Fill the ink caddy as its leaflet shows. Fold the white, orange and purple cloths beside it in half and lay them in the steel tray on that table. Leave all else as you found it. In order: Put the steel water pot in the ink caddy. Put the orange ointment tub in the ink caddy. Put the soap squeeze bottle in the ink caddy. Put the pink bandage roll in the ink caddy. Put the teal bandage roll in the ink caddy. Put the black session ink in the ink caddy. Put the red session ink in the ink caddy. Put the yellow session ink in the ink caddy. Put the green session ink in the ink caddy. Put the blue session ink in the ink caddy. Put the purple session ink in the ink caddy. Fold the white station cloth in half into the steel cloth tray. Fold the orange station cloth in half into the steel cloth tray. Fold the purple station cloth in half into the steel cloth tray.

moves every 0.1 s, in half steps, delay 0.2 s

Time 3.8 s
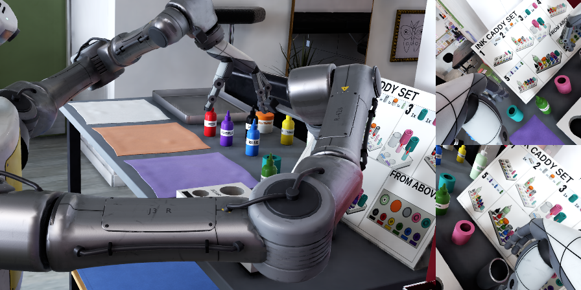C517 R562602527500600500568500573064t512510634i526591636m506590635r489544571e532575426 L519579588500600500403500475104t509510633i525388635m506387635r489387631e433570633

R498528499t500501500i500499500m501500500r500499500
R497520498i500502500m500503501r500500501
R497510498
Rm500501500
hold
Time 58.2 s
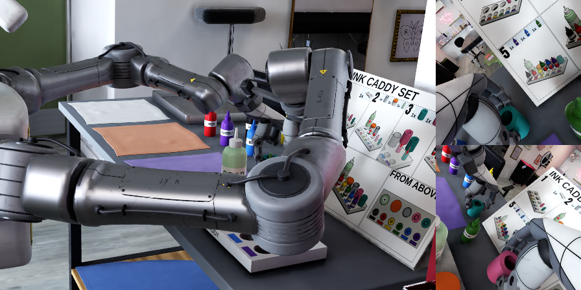C517 R550595546500600501558499581035t514524634i526575635m507576635r489547560e531574444 L542615603500600501409500458036t514476634i526425635m507424635r489453560e447572647

R486468429499530502500t501517496 L497500500t501486497
R478478426499528502500t500517496 Lt501486497
R471488426499526502500t500517496 Lt501486497
R467494430497524500500t500517496 Lt501486497
R470498440497520500500t500517496 Lt501486497
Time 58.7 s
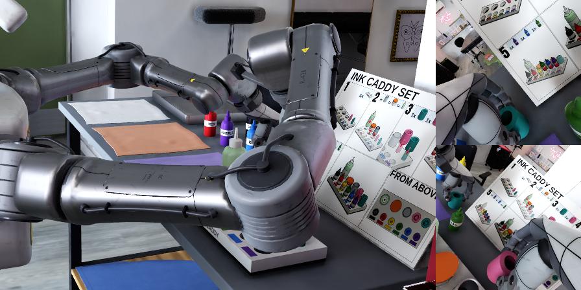C517 R546588527500600501577499564035t514524634i526575635m507576635r489547560e524566428 L542615603500600501409500458036t514476634i526425635m507424635r489453560e446572647

R477504455498516499500t500517496 Lt501486497
R482514471500510500500t500517496 Lt501486497
R489518484499506502500t500517496 Lt501486497
R495516494t500517496 Lt501486497
R497510500t500517496 Lt501486497
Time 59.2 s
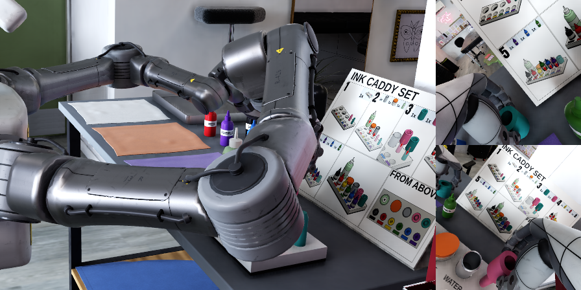C517 R541590516501600500584499554035t514524634i526575635m507576635r489547560e519564420 L542615603500600501409500458036t514476634i526425635m507424635r489453560e447572647

Rt500517496 L497498500t501486497
Rt500517496 Lt501486497
Rt500517496 Lt501486497
Rt500517496 Lt501486497
Rt500517496 Lt501486497
R498498499500500497500t500517496 Lt501486497
R498500499t500517496 Lt501486497
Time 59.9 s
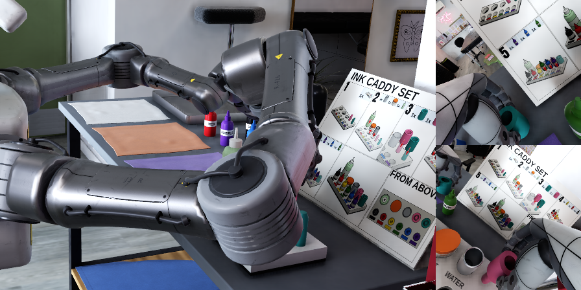C517 R541592516500600500585500553035t514524634i526575635m507576635r489547560e519565419 L542615603500600501409500458036t514476634i526425635m507424635r489453560e447572647

R498502499499500494500t500517496 Lt501486497
R500508500t500517496 Lt501486497
R500516500t500517496 Lt501486497
R497522500t500517496 Lt500486497
R497524500t500517496 Lt500486497
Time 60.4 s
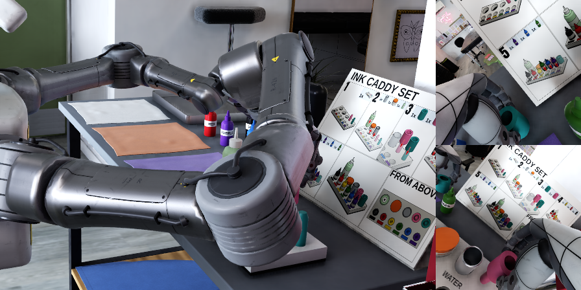C517 R542594516503600499585498553035t514524634i526575635m507576635r489547560e519566418 L542615603500600501409500458036t514476634i526425635m507424635r489453560e447572647

R497524500t500517496 Lt500486497
R497526500t500517496 Lt500486497
R497524500t500517496 Lt500486497
R497524500t500517496 Lt500486497
R497524500t500517496 Lt500486497
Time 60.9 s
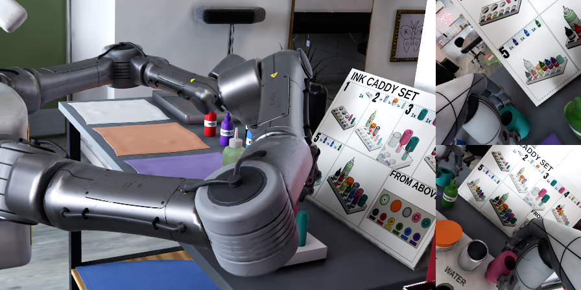C517 R542600516503600499585498553035t514524634i526575635m507576635r489547560e518568417 L542615603500600501409500458036t514476634i526425635m507424635r489453560e447572647

R497522500t500517496 Lt500486497
R497518500t500517496 Lt500486497
R497514500t500517496 Lt500486497
R497510500t500517496 Lt500486497
R499506502t500516496 Lt500486497
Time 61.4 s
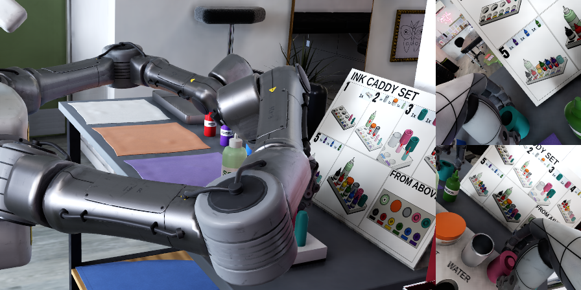C517 R541607516503600499585498553035t514524634i526575635m507576635r489547560e518570416 L542615603500600501409500458036t514476634i526425635m507424635r489453560e447572647

Rt500516496 Lt500486497
Rt500516496 Lt500486497
R497500500t500517496 Lt500486497
Rt500517496 Lt500486497
Rt500516496 Lt500486497
